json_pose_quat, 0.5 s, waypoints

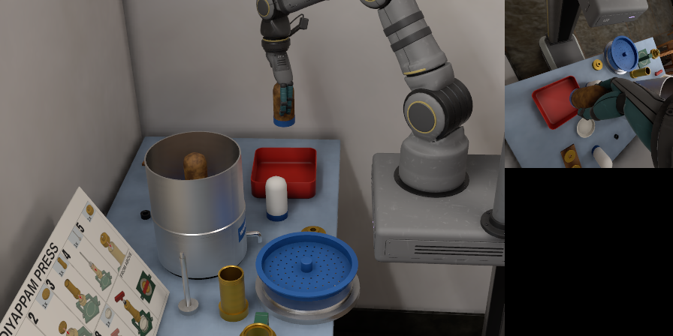R 389 -281 998, 19 -46 -87, -29 82 -49, 50, tips 15 34 105, 17 98 100, 2 96 105. Base. Camera 237 1311 1780, 12 -84 -53, -99 -11 -5
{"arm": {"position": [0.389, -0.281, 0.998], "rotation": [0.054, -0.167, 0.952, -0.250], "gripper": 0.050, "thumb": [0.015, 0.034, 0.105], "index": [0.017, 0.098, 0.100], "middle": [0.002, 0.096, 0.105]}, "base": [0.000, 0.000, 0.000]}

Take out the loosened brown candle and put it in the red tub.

{"arm": {"position": [0.359, -0.333, 0.933], "rotation": [0.041, -0.117, 0.960, -0.251], "gripper": 0.035, "thumb": [0.016, 0.056, 0.096], "index": [0.017, 0.088, 0.105], "middle": [0.003, 0.084, 0.108]}}
